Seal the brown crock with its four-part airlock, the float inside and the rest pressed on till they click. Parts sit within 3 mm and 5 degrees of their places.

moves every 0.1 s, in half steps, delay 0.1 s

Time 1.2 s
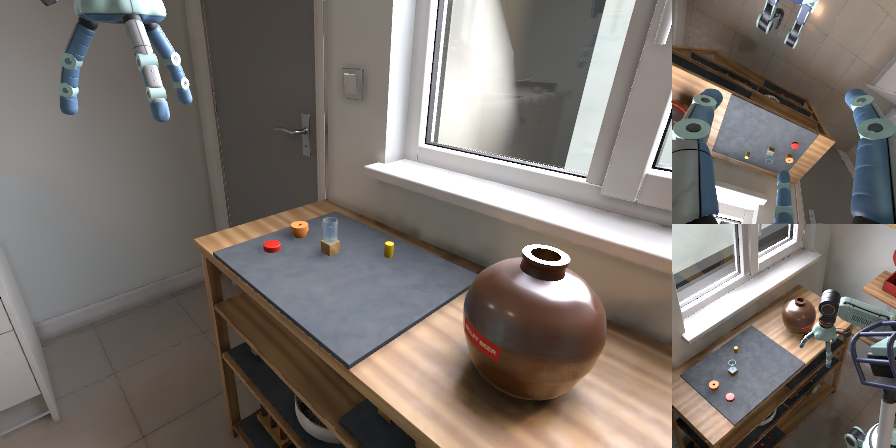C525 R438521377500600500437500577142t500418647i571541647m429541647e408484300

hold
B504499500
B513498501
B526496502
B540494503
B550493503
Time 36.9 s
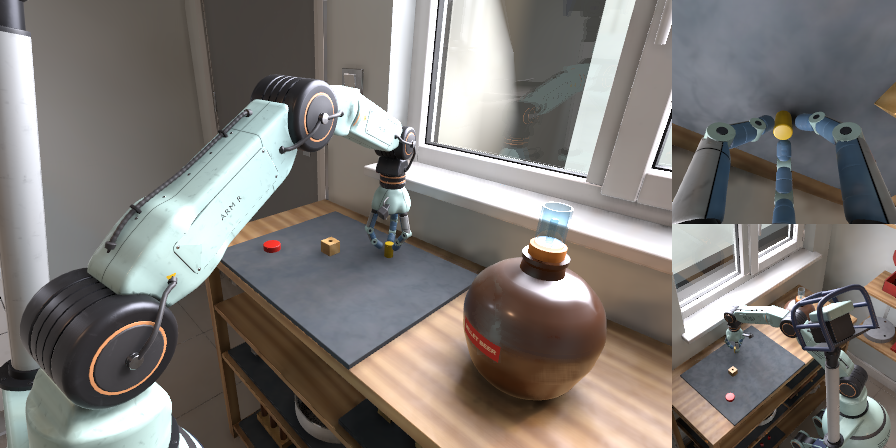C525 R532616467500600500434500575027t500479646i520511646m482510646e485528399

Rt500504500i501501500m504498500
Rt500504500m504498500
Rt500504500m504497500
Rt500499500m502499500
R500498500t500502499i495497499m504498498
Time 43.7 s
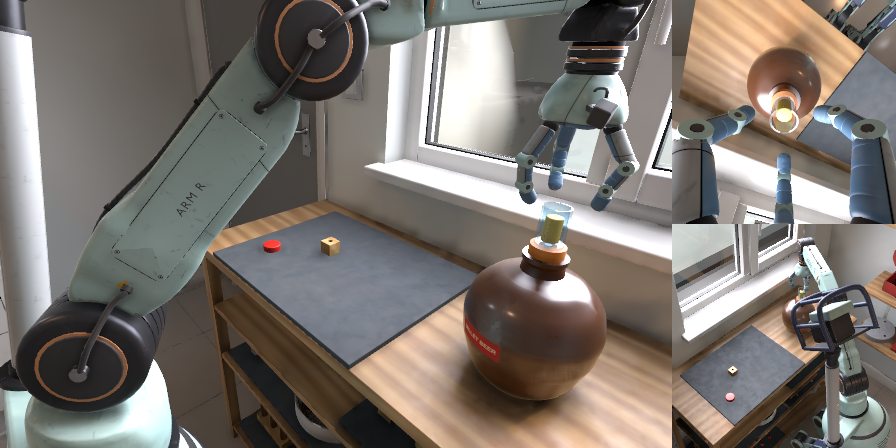C525 R575549376500600500434500575075t500455647i539523647m461523646e494505355

R432478555
R418488567
R414498571
R416508571
R416512571
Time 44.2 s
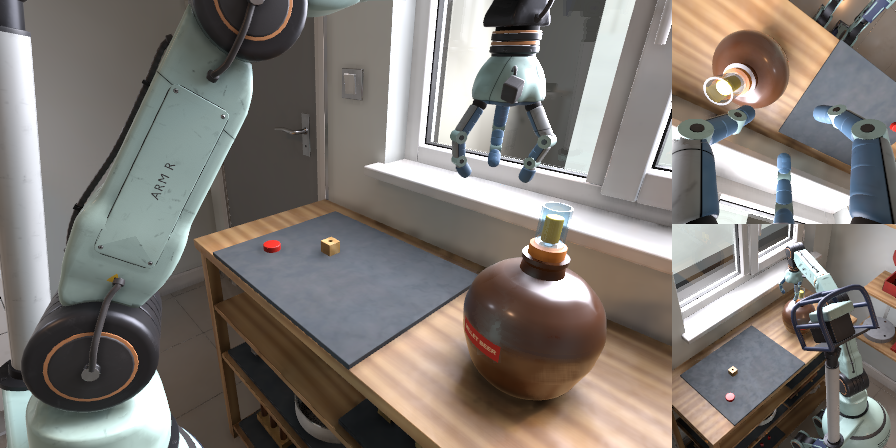C525 R556546392500600500434500575075t500455647i539523647m461523646e479497357

R414516571
R414518569
R416520569
R416524569
R416526569
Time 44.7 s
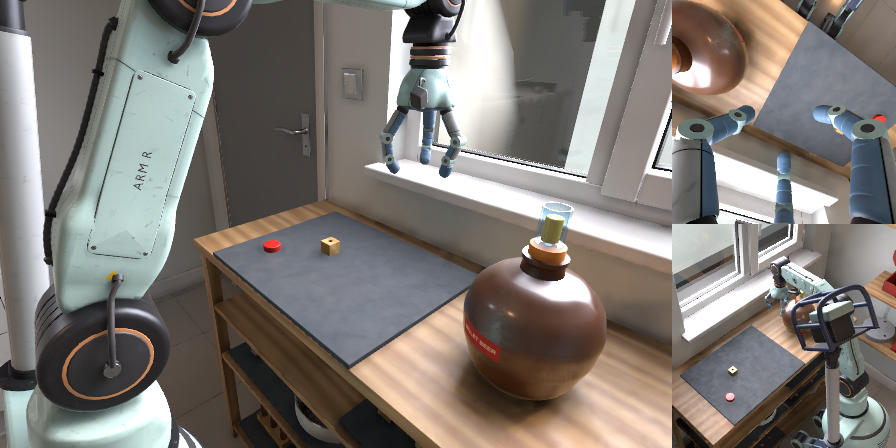C525 R533551411501600500434501575075t500455647i539523647m461523646e466491358

R418528569
R418532569
R418534569
R420534568
R420538568
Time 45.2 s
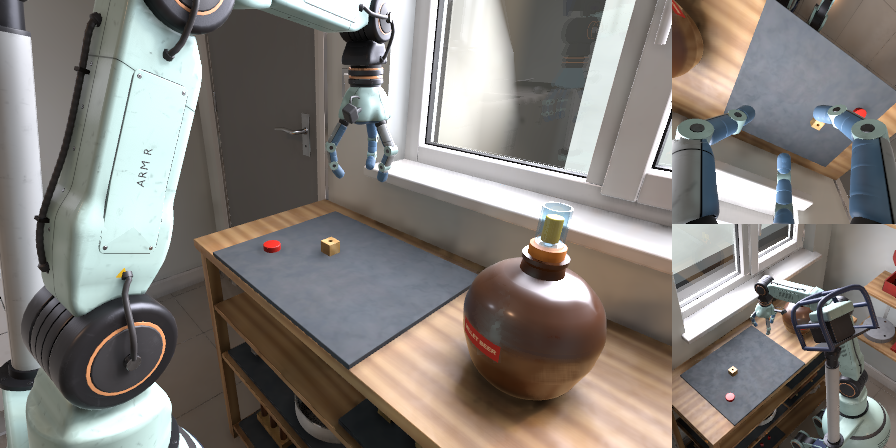C525 R511559430501600500434501575075t500455647i539523647m461523646e460490360

R422540566
R422542566
R421548564
R423550564
R423552564
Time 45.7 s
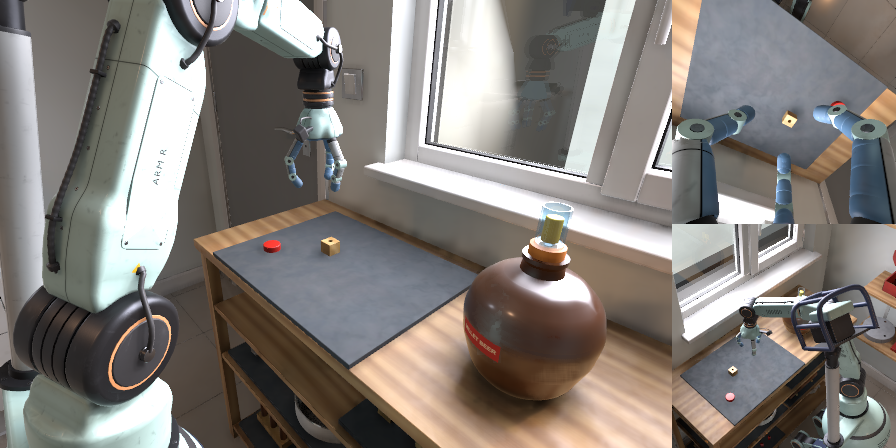C525 R489571448501600499434501575075t500455647i539523647m461523646e459492368

R427556562
R429560559
R431564557
R434572555
R440580550
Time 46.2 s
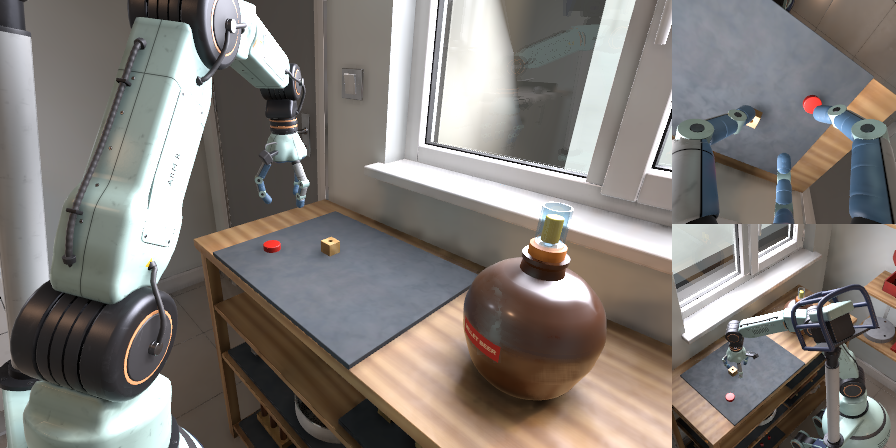C525 R470587465501600499434501576075t500455647i539523647m461523646e456498382

R449586543
R456590536
R471580524
R485566512
R495542505
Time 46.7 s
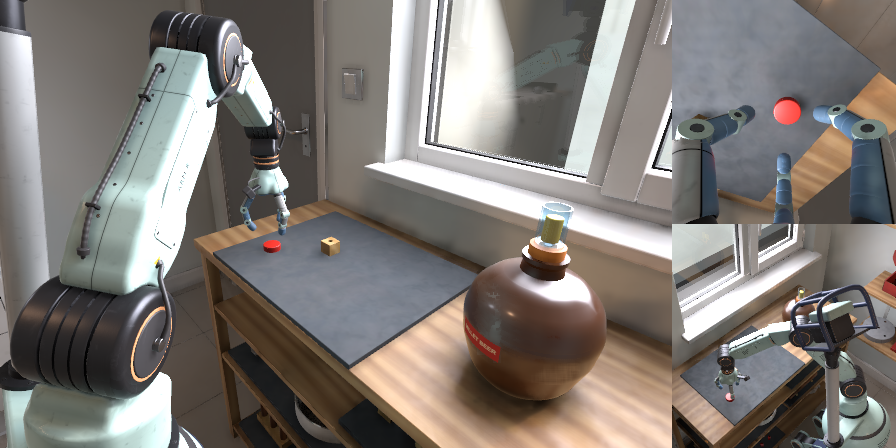C525 R458609475500600499434501575075t500455647i539523647m461523646e454508396

R498520502
R500510500
hold
hold
hold
hold
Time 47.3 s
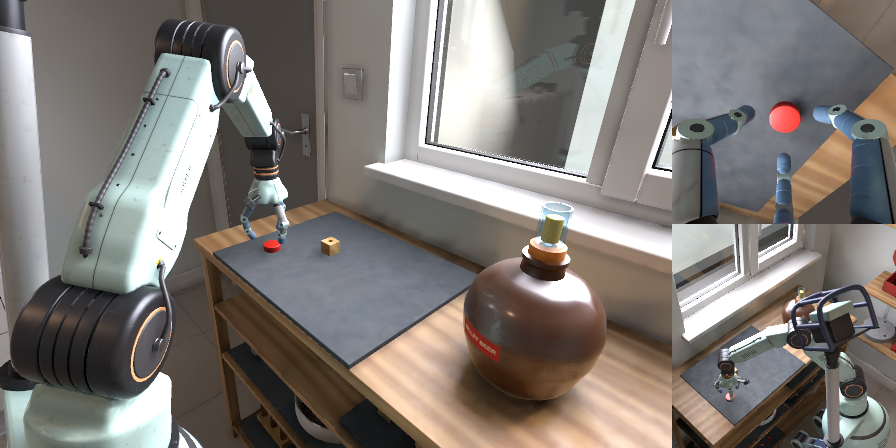C525 R458614475500600500434500575075t500455647i539523647m461523646e454511399

R500506500t500505500i496497500m504497500
R498514502
R498522502t500505500i496497500m504498500
R498526502t500505500i496498500m504498500
R500524502t500505500i496498500m504498500
R500520502t500505500i496498500m504498500
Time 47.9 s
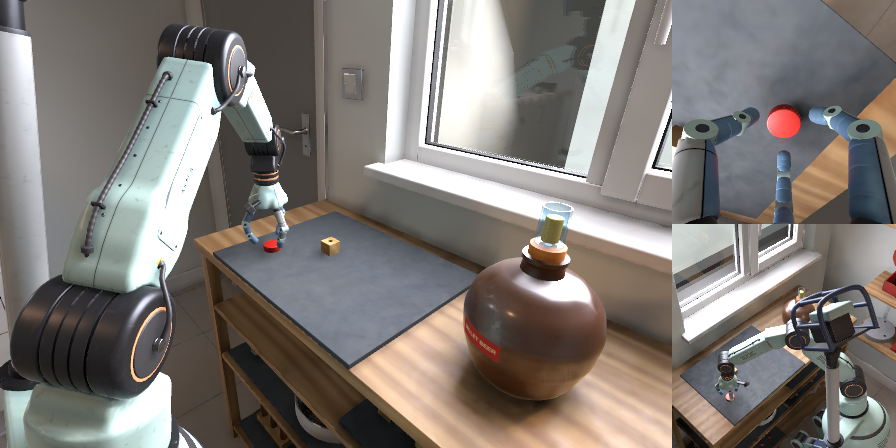C525 R458618476500600500434500576064t500461647i535520647m465520646e454512401

R500514500t500505500i496498500m504498500
R500508500t500505500i496498500m504498500
R500504500t500505500i496498500m504498500
R500502500t500505500i496498500m504498500
Rt500505500i496497500m504498500
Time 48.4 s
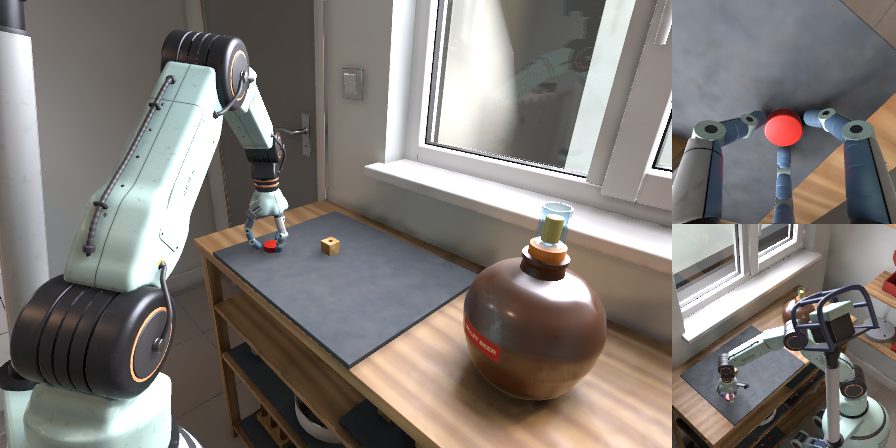C525 R458622476500600500434500576050t500469647i529517647m471517646e454514402

Rt500505500i496497500m504497500
Rt500505500i496497500m504497500
Rt500504498i495497498m504497498
Rt500512495i485491494m515492494
Rt500519491i475486487m524486487
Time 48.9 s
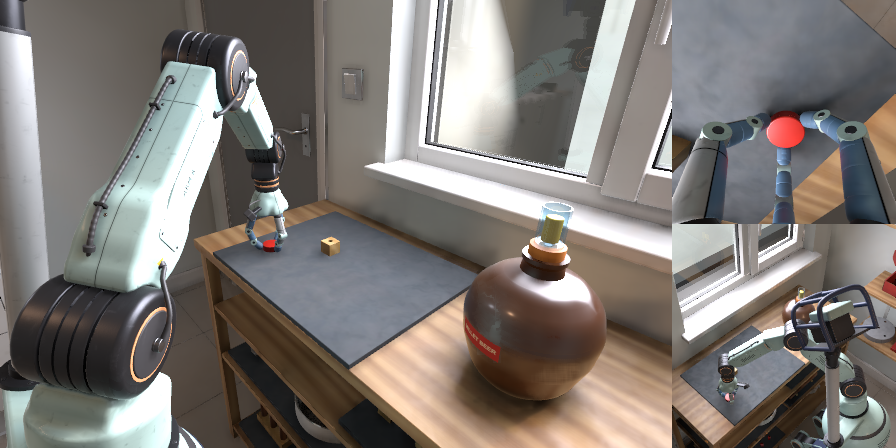C525 R458622476500600500434500575040t500474647i525514647m475515646e454514402

R500498500t500521490i473485485m526485486
R500482500
R504460498
R511434491m526486486
R520414481
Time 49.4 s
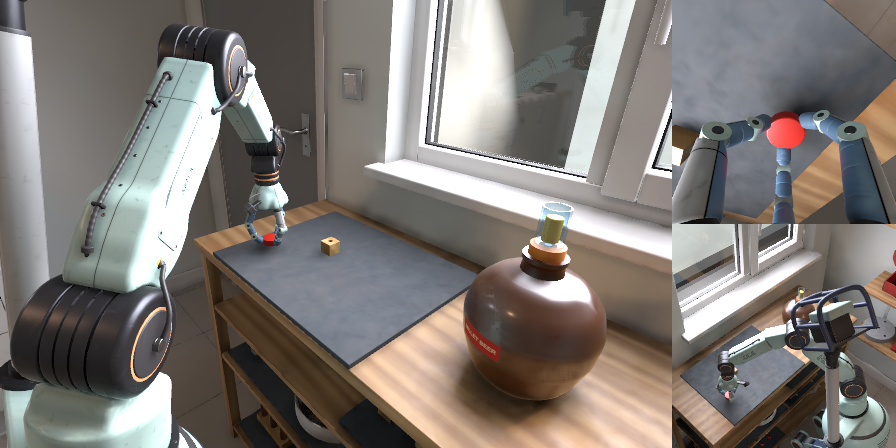C525 R458616475500600500434500575038t500476646i524514646m475514646e454512400

R531406472
R542408463
R551414455
R556422451
R562426448
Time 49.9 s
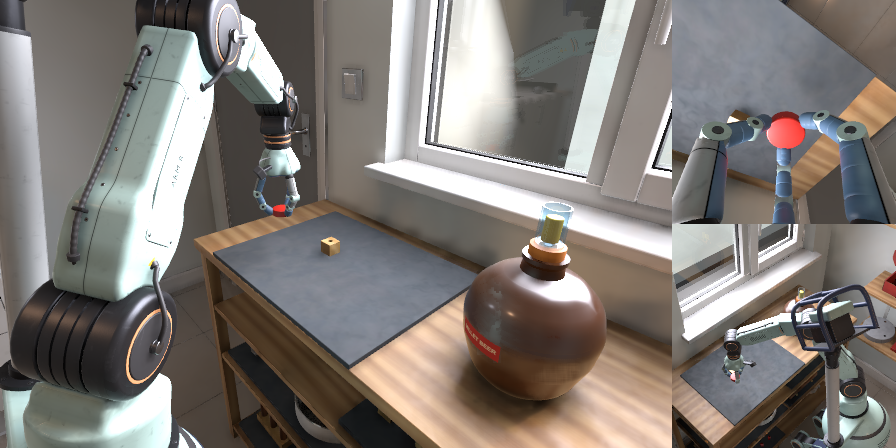C525 R469592466500600501434500575038t500476646i524514646m475514646e456501386

R565430443
R567436441
R569440441
R571444439
R573446436
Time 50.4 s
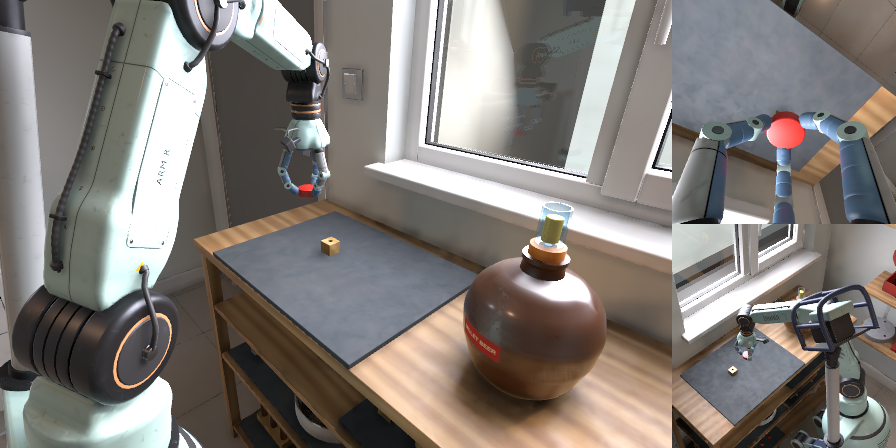C525 R487574450500600501434499575038t500476646i524514646m475514646e458493371

R573450436
R575452438
R575454436
R576456434
R578458434
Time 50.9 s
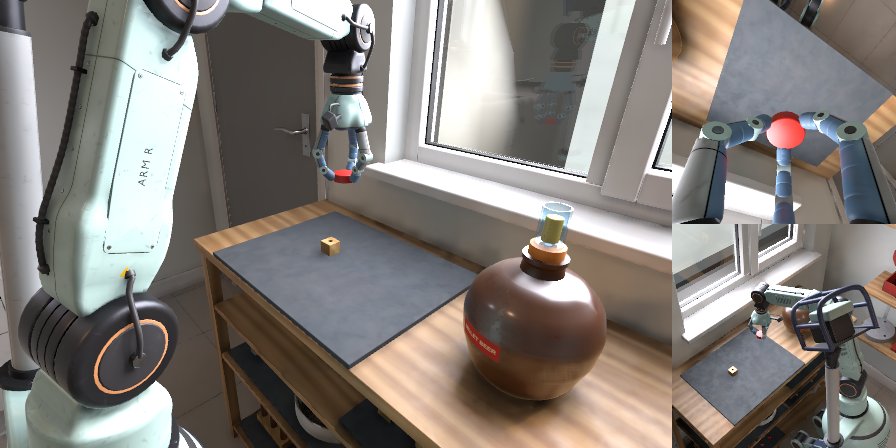C525 R506560432499600501434499575038t500476646i524514646m475514646e459490360

R576460434
R578462434t500519491m527487486
R580462432
R580464433
R580466433
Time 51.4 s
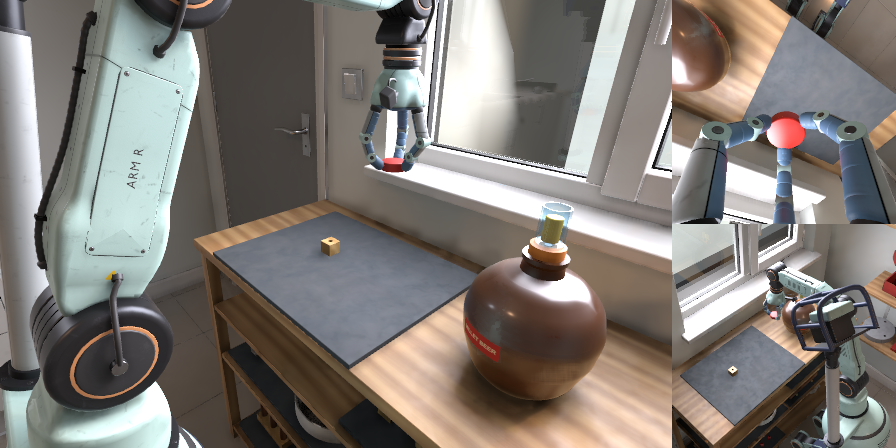C525 R527549413499600501434499575038t500476646i525514646m476515646e461489357

R580468432
R580470432
R582472433
R582474433
R584474433
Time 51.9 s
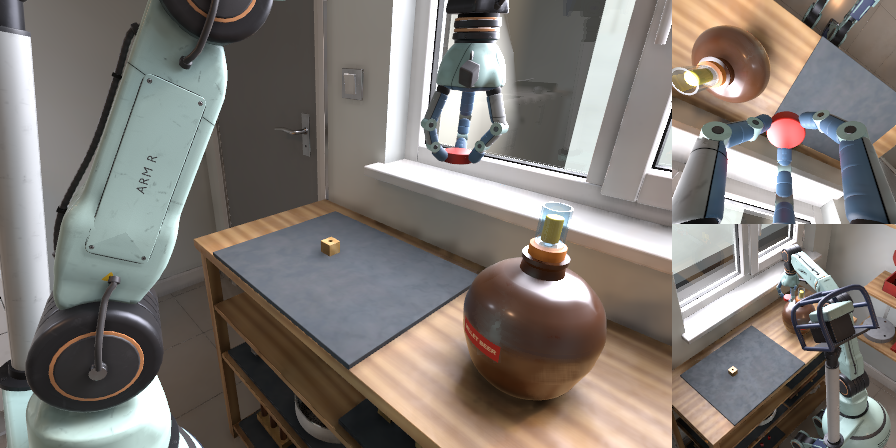C525 R549541394500600501434499575038t500476646i525514646m476515646e471493357

R583476435i473487486
R583480435
R581486439
R567496457
R549506476
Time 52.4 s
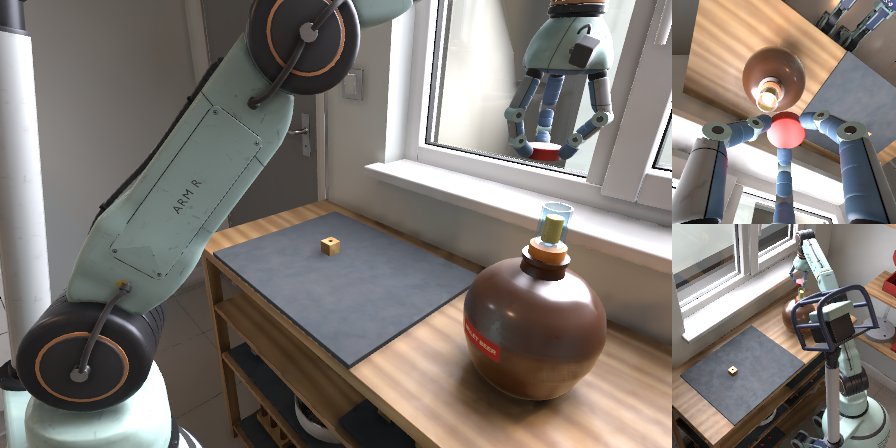C525 R571535377500600501434499575038t500476645i524514646m476515646e492504355

R525510489
R508510497
R500506500
hold
hold
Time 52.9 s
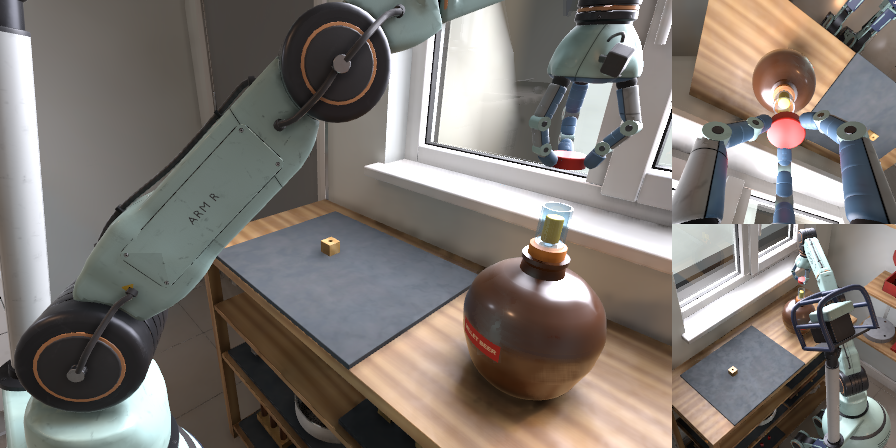C525 R576537375500600500434500575038t500476645i524514646m476515646e499510354

hold
hold
R502516498
R503534496
R501548496
R502552498
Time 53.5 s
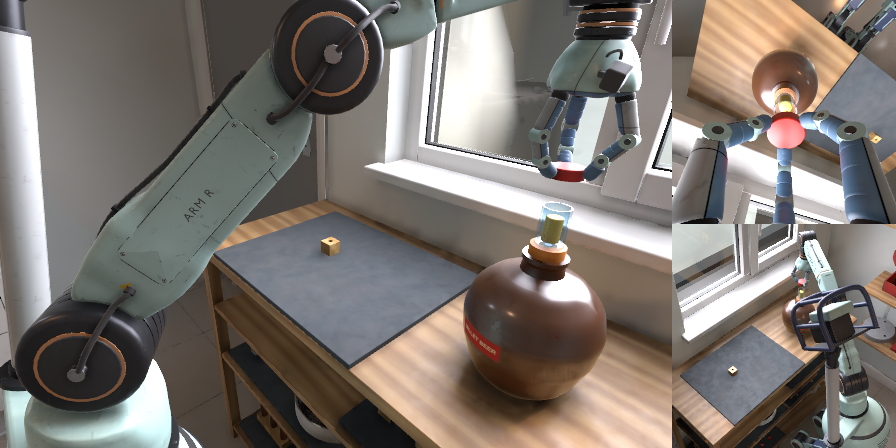C525 R576542374500600500434500575038t500476645i524514646m476515646e497508354

R500544500
R500532500
R500522500
R500516500t500518492i472487485
R500508500
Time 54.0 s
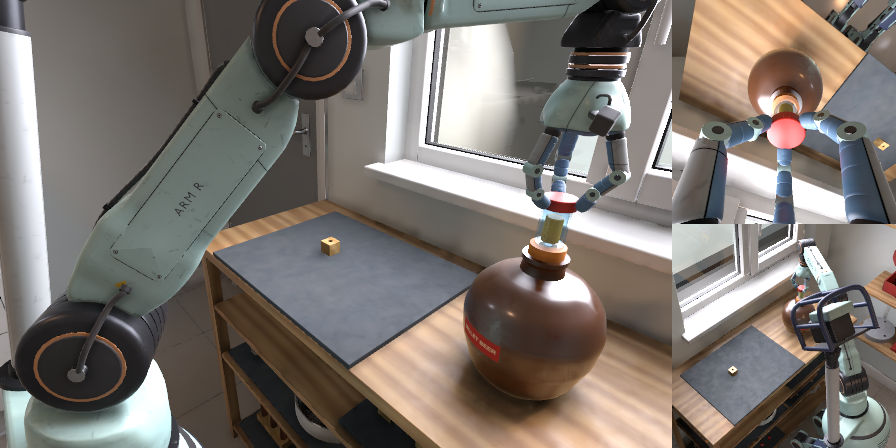C525 R576552374500600500434500575038t500476645i524514646m476515646e494505354

hold
hold
R500506500
R500514500
R500518500
R500518500
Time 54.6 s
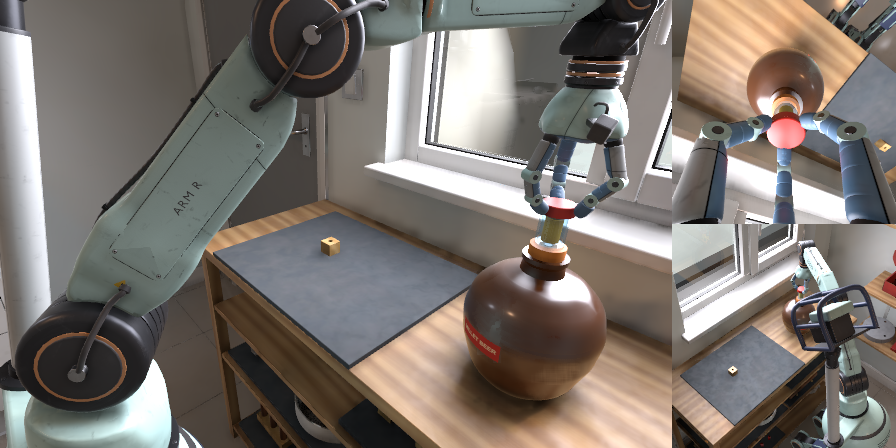C525 R576554374500600500434500575038t500476645i524515646m476515646e493505354

R500520500
R502520500
Rt500520491i475485487m526485487
hold
R502510500
R502502500
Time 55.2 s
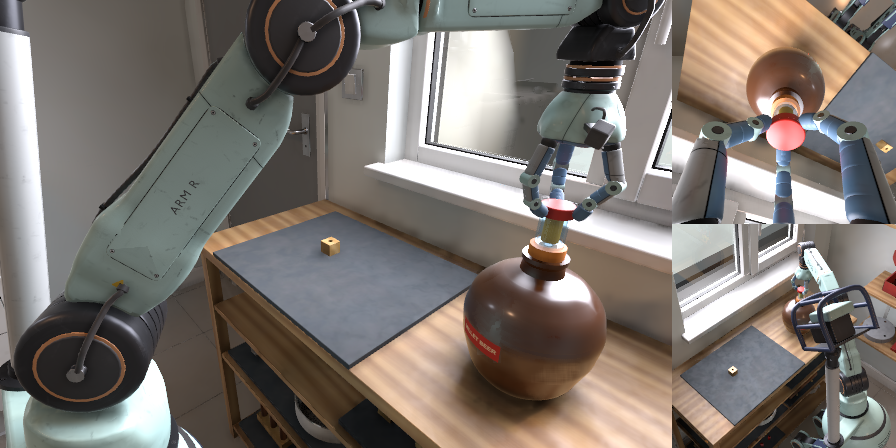C525 R576555374501600501434500575038t500476645i524514645m475514646e492504354

R502498500
R500494500
R500494500
hold
R500494500
hold
Rt500515494i480488491m520488491
Rt500505498i493496497m507496497
Rt500499500i501500500m499500500
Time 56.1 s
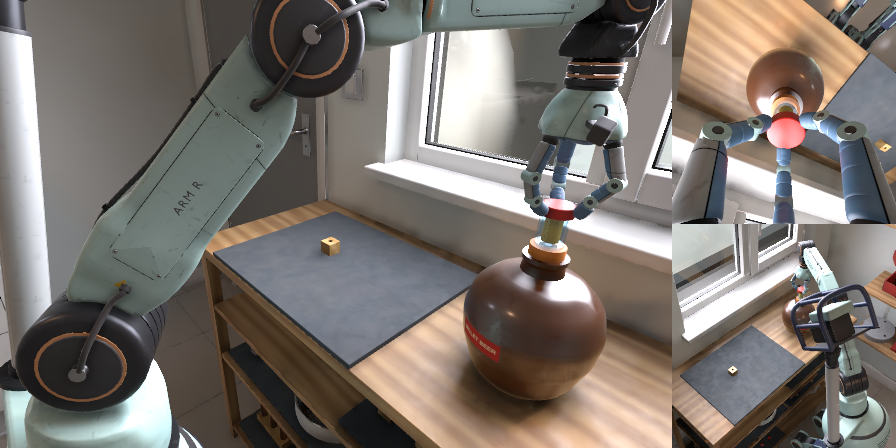C525 R576554374500600500434500575038t500476646i525514646m475514646e493505354

Rt500497500i502502500m497501500
Rt500496500i503502500m496502500
Rt500486500i510506500m490506500
Rt500488500i508504500m493505500
Rt500492500i505503500m496503500
